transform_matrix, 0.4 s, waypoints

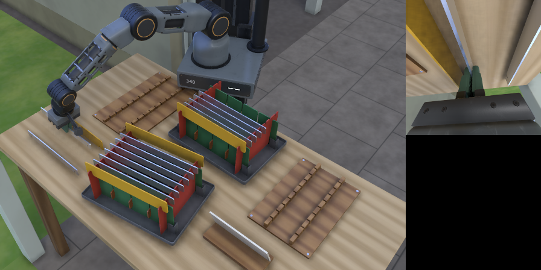R 505 -420 850, -12 -22 -97, 90 -44 -1, 3. Base. Camera 1472 341 1952, -68 -18 -71, -26 97 0
matrix: 0.424 0.897 -0.122 0.505 0.869 -0.441 -0.224 -0.420 -0.255 -0.011 -0.967 0.850; gripper: 0.003
base: 0.000 0.000 0.000

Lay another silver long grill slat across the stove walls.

matrix: 0.423 0.898 -0.118 0.483 0.869 -0.440 -0.228 -0.334 -0.257 -0.006 -0.966 0.956; gripper: 0.000
